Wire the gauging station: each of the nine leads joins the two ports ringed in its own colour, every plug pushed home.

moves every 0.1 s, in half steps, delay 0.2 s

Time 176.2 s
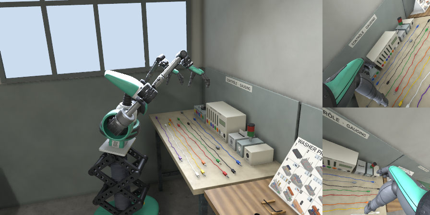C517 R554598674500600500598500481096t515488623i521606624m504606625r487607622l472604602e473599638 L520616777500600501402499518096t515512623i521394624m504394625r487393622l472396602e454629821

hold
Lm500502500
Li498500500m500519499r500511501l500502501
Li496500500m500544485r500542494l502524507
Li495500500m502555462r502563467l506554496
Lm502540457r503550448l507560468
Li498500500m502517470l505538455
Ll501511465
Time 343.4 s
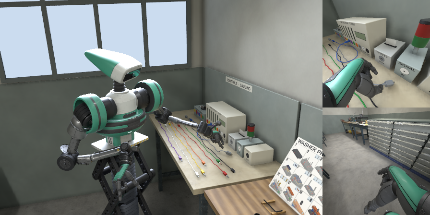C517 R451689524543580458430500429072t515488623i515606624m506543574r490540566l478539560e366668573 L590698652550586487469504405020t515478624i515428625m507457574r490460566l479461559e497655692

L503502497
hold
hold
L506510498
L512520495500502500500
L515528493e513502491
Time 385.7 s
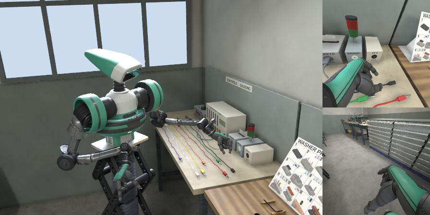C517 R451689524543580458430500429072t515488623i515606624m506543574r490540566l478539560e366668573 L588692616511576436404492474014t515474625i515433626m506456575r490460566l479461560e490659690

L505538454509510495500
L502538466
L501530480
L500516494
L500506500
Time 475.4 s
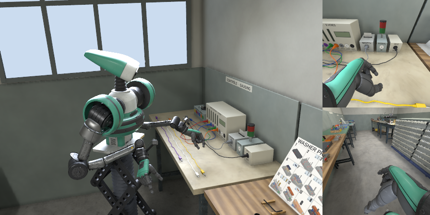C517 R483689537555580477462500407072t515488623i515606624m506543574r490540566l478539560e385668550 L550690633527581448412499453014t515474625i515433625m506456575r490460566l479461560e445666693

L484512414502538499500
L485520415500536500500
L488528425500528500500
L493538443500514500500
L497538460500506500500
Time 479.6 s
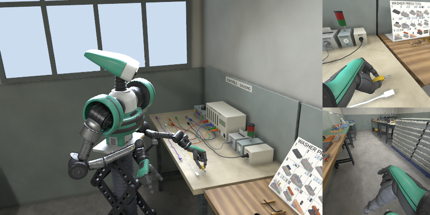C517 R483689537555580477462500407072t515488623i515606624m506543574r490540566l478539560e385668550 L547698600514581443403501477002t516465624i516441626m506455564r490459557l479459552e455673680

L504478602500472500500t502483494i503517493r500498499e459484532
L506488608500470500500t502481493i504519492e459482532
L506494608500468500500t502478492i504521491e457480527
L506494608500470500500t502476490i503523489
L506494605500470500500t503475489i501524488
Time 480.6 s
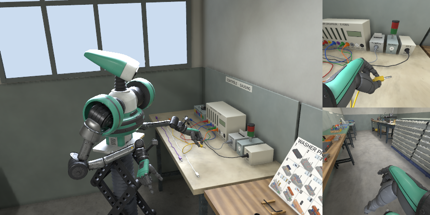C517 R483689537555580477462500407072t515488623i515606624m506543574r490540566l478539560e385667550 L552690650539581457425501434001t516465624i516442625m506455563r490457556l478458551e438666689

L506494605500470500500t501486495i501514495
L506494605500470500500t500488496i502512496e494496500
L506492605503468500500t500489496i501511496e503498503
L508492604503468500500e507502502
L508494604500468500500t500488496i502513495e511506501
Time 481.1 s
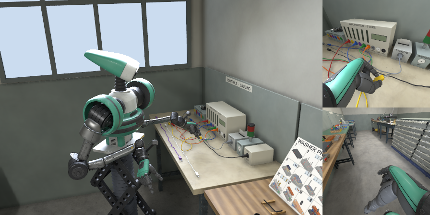C517 R483689537555580477462500407072t515488623i515606624m506543574r490540566l478539560e385668550 L554689678549581468445500416002t518465624i516441626m506455563r490457556l478458551e434664690

L508494604500470500500t500489497i502512496e517506501
L508492604500470500500e521506503
L508492604502470499500t499487496i502512496e526506506
L508492604503470500500t499488496i502511496e531508508
L508494604501470502500t499486495i502514495e536508511
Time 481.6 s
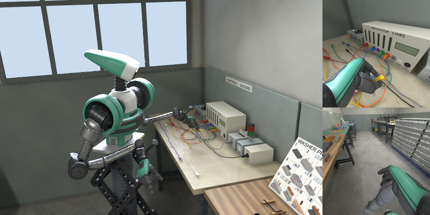C517 R483689537555580477462500407072t515488623i515606624m506543574r490540566l478539560e385667550 L557687708556581484472500404002t517465624i516441625m506455563r490457556l478458551e438665691

L508492604500468500500t501484494i503517494e540506513
L509492606500468500500t501481493i503519492e543504513
L508492604502468499500t501479492i504522491e547500515
L508492604503470500500t501477491i504524490e550498518
L512498603501470502500t502476490i505525489e554496520
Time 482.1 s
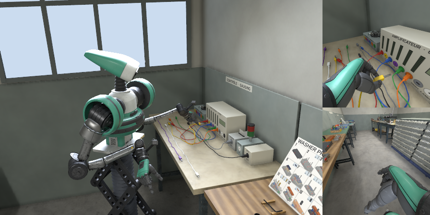C517 R483689537555580477462500407072t515488623i515606624m506543574r490540566l478539560e385668550 L559685736558581500499501400001t517465624i516442625m506455563r490457556l478458551e449666695

L518506601500470500500e562494520
L529524586502474499500e565492518
L539542567502480499500
L542550543501488502500
L538546523
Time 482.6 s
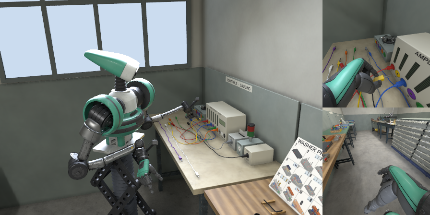C517 R483690537555580477462500407072t515488623i515606624m506543574r490540566l478539560e385668550 L565689761557581514523501403001t516465624i516442625m506455563r490457556l478458551e464664699

L531538508
L521526503
L511512501
L504504499t501483494i503518493
Lt500489497i502511496
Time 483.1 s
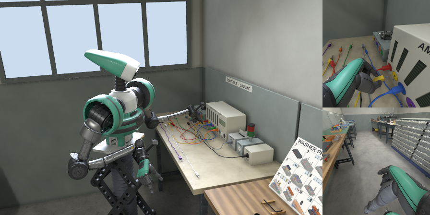C517 R483689537555580477462500407072t515488623i515606624m506543574r490540566l478539560e385668550 L572698764556582516525502403001t516465624i516442625m506455563r490457556l478458551e473664699

hold
hold
L502500499500504500500
L506500498500508500500
L510500499
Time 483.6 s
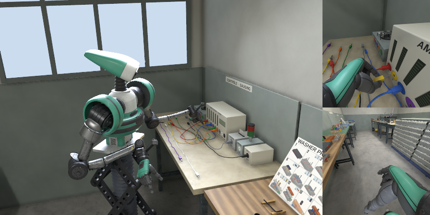C517 R483689537555580477462500407072t515488623i515606624m506543574r490540566l478539560e385668550 L572698764556582515524502403002t516466625i516442625m506455563r490457556l478458551e473664699

L511500501
L510500502
L510498502
L510498502
L510498502
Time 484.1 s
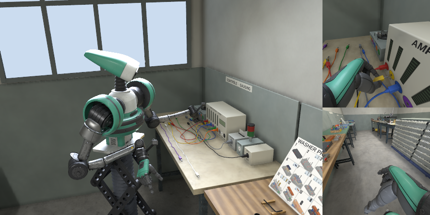C517 R483689537555580477462500407072t515488623i515606624m506543574r490540566l478539560e385668550 L575698764556582514521502402002t516466625i516442625m506455563r490457556l478458551e474663699

L507500502
hold
hold
hold
L506498500
L511498501
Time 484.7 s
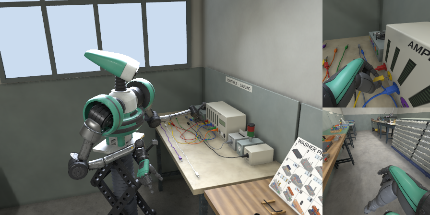C517 R483689537555580477462500407072t515488623i515606624m506543574r490540566l478539560e385668550 L576698765556582514521502402002t516466625i516442626m506455563r490457556l478458551e476662700

L515498503
L514500504
L513498502t502486495i502514495
Lt503483494i503517494
Lt504481493i503519492
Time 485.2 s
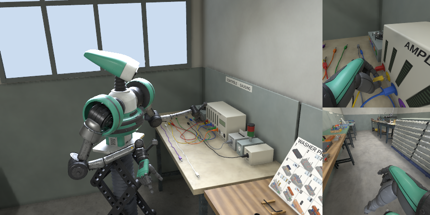C517 R482689537555580477462500407072t515488623i515606624m506543574r490540566l478539560e385668550 L578698765556582514521502402002t514465624i516441625m506455563r490457556l478458551e478661700

Lt505479492i504522491
Lt505476490i505525489
L500498500
L496498498
L497500497t504477491i505523490
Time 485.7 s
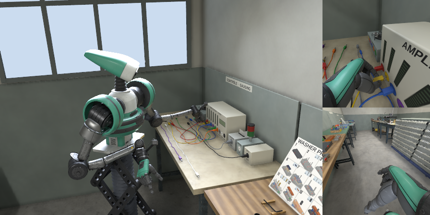C517 R483689537555580477462500407072t515488623i515606624m506543574r490540566l478539560e385668550 L579698765556582514521502402001t515464624i516442625m506455563r490457556l478458551e479661700

L502498496t502482493i503519492
L503496500
L502496506t502488496i503514495
L503498503
L506500498i502513496e501494507
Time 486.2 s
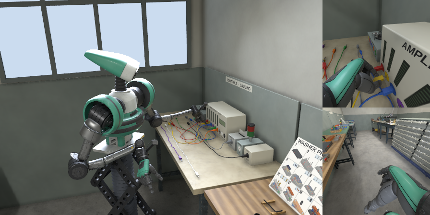C517 R483689537555580477462500407072t515488623i515606624m506543574r490540566l478539560e385668550 L579698765556582514521502402002t515465624i516441625m506455563r490457556l478458551e479661700

Lt503485495i502515494e502496506
L506498500t503483494i503518493
Lt504480493i504521492
Lt504478491i504523490
Lt504476490i503525488
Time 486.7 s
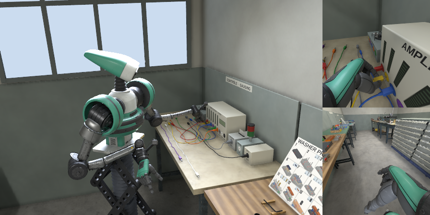C517 R483689537555580477462500407072t515488623i515606624m506543574r490540566l478539560e385668550 L579698765556582514521502402002t515465624i516441626m506455563r490457556l478458551e479661701

hold
Lt504475489i503526487
L506498498497500500500t507462479i507538477m500500501
L510498496494496500500t508456473i509543471
L516498497492490497500i509544470
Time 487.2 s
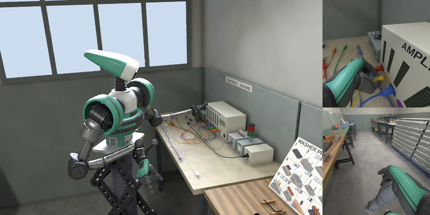C517 R483689537555580477462500407072t515488623i515606624m506543574r490540566l478539560e385668550 L579698765556582513522501402001t515464624i517442625m506455563r490457556l478458551e479661701

L521498497492486497500t509457473
L520498499493490498500t510459475i511546469m500500499
L517498498496496498500t511462476i512548467
Lt510463478
hold
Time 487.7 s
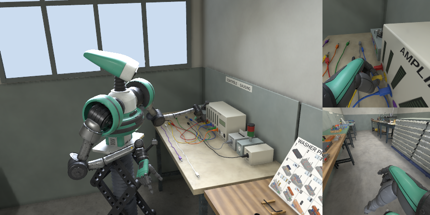C517 R482689537556580477462500407072t515488623i515606624m506543574r490540566l478539560e385668550 L581698765555582513530495405000t513459622i515437626m506455563r490457556l478458551e484660699

hold
L516500500
L519504497500500497500t511465479i512551467
L520500499
L520496504
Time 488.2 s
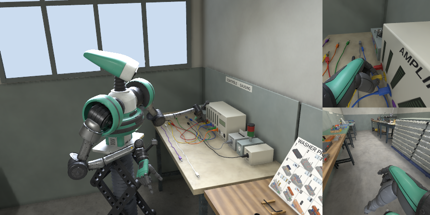C517 R482689537556580477462500407072t515488623i515606624m506543574r490540566l478539560e385668550 L581698765556582514531495405000t513457622i515436626m506455563r490457556l478458551e485660699

L520496504
L520500501t509464476i511550469
hold
L518500500
hold
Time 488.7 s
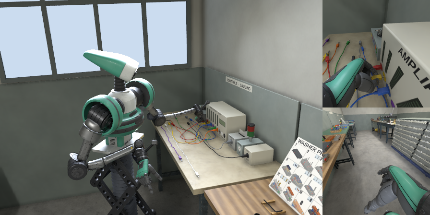C517 R482689537556580477462500407072t515488623i515606624m506543574r490540566l478539560e385668550 L582698765556582514531495405000t511456621i515435626m506455562r490457556l478458551e485660699

hold
L508500501
L503500500t510469481i511549472
L504500502t509471483i510547475
L504500502500502500500t508473485i509545477
Li509544478
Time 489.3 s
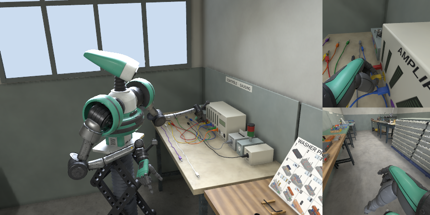C517 R483689537555580477462500407072t515488623i515606624m506543574r490540566l478539560e385668551 L582698764556582514531495405000t511456621i515434626m506455562r490457556l478458551e485660699

L506500500t508474486i509543479
Lt506480490i506533487
Lt502492497i502512497
Lt500499500i500499500
Lt500500499i500497500
Lt501501499
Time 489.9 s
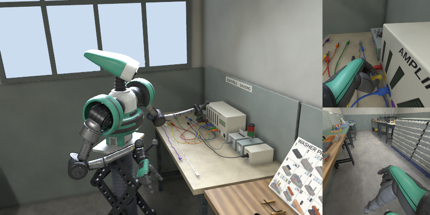C517 R483689537555580477462500407072t515488623i515606624m506543574r490540566l478539560e385668550 L581698765556582514531495405000t511459622i515435626m506455562r490457556l478458551e485660699

Li500498499
Lt501502500i500498499
hold
L497498500t500504501i500500501m500501502r500501501l500501501
L484500500504506502500t501507502i500503500m500501506r500500503l500501504
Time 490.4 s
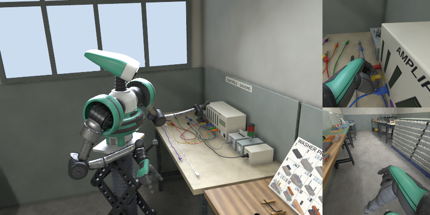C517 R483689537555580477462500407072t515488623i515606624m506543574r490540566l478539560e385668551 L582698764556582513530495405002t512460621i515431626m506455562r490457556l478458551e485660699

L470502499508510501500t502508503i500505500r500501504l500501503
L462502499510512502500t503506502m500502505r500503505l501501506
L462502499508512501500t502504501m500500506r500502505
L476500500506508500500r500501505l501501504
L492502499503504500500
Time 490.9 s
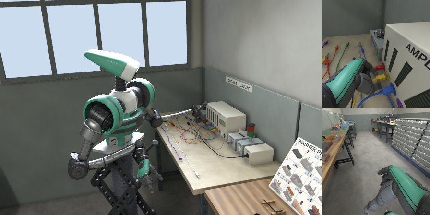C517 R483689537555580477462500407072t515488623i515606624m506543574r490540566l478539560e385668550 L576698764556582514524500403008t514469624i515434626m506457569r490459561l479460557e475663699

Lm500500502r500500502
hold
Lt501498501i501505500r500500501
L500500500t501496501i501507500
Li501507499
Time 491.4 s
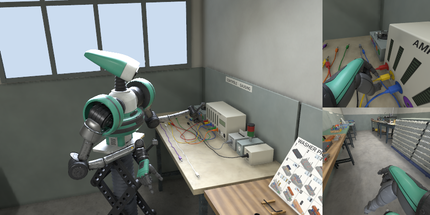C517 R483690537555580477462500407072t515488623i515606624m506543574r490540566l478539560e385668550 L574699764557581514521502402009t514470624i515435626m507457574r490460566l479461559e474663699

Lt500494500i501507500
Lt500494500i501506500
Lt500494500i501506500
Lt500498499i500503499
L508500501497496500500t501486495i502515494m500500499r500500499l500500499
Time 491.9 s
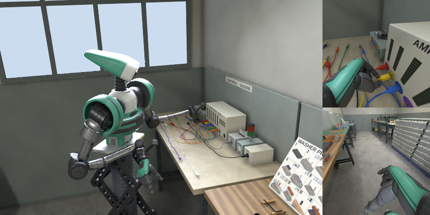C517 R483689537555580477462500407072t515488623i515606624m506543574r490540566l478539560e385668550 L574699764557581514521502402000t515464625i516444626m507457574r490460566l479461559e474663699

L515502503494494500500t503470487i505531486m500500497r500500497l500500497
L521502500493492498500t505461481i508537479
L526502499493490498500m500500497r500500497l501499497
L523506499t507463483i506530482m500500497r500500497l501499498
L521510500t506469485i507530482m500500497r500500497l501499498
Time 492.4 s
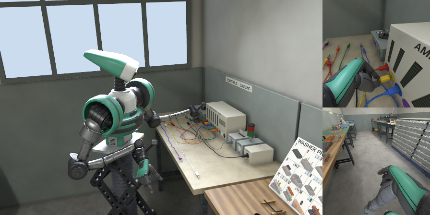C517 R482689537556580477462500407072t515488623i515606624m506543574r490540566l478539560e385668550 L575698765557581514526498404000t512460624i517451625m507457571r490460563l479461557e478662699

Li507532481m500500497r500500497l500500498
Lt506469484i507534480m500500497r500500497l500500498
L521512500499502498500t507468483i508535479m500500497l500500498
L524512498497498497500t507467482i508536478m500500497r500499498l500499498
L529512496495496497500
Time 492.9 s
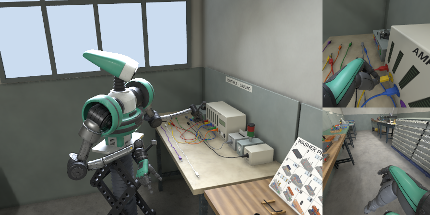C517 R482689537556580477462500407072t515488623i515606624m506543574r490540566l478539560e385668550 L575697765556582514529497404000t512456623i517449626m507457566r490460559l479460553e479662699

L531508499m500499498
L531506505r499499499l500499499
L530508504m500499499
L523510499r499499499
Lr500499499
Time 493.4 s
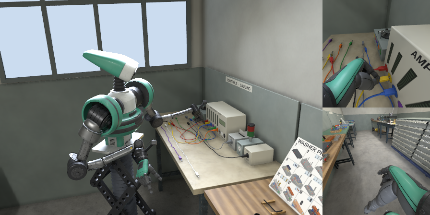C517 R482689537556580477462500407072t515488623i515606624m506543574r490540566l478539560e385668550 L577697765556582514532495405000t511455623i517449626m507456563r490459557l478459551e481662698

Lr500498499
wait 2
L526512499497500500500
L531512499496496498500
L531512499
Lt508469483
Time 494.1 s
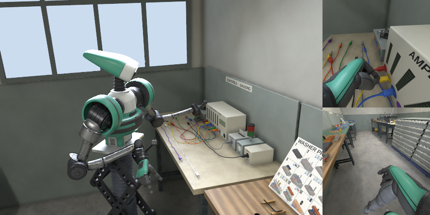C517 R482689537556580477462500407072t515488623i515606624m506543574r490540566l478539560e385668550 L578697765556582514533494406000t511455623i517449626m507455563r490457556l478458551e483661698

hold
hold
L513508500t508473486i507532482m500500501r500501501l500500501e497498505
L504504499t506489495i503515493m500501505r500502503l500500503
L504504499t505510501i500494499m500499507r500501505l501502506
Lt504517502i498486500m500501509r500501505l501502507
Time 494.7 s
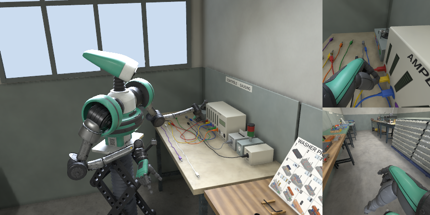C517 R482689537556580477462500407072t515488623i515606624m506543574r490540566l478539560e385668551 L578696765556581515534493406000t511455623i517449626m507455564r490457556l478458551e482661699

Li498486500m500501507l500501503
L506502500t502511501i498486500r500500502l500500502
Lt500504500i498488501r500500502l500500501
Lt500501500i499497501l501501502
L488490495i500502501r500500502
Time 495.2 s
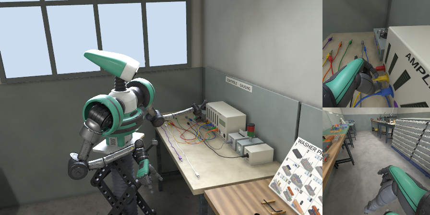C517 R483690537555580477462500407072t515488623i515606624m506543574r490540566l478539560e385668551 L579697765557581514533493406012t515472625i515433625m507457574r490459562l478460558e482661699

L475476487i501504500
L463468466r500500502
L456466443r500501501
L452470420i500501500r500501501e444528475
L456474406e445526470
